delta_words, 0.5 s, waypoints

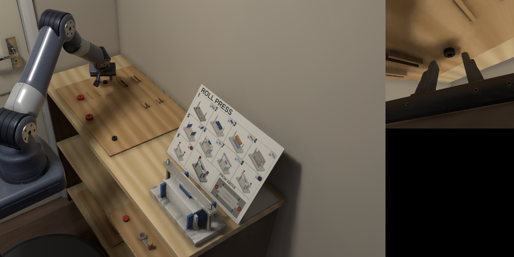R -356 1075 1651, -7 82 57, -99 0 -13, 44. Base. Camera 1122, 3 63 77, 100 -4 0

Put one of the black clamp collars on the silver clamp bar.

R left 2 down 20 away 14 tipaway 0
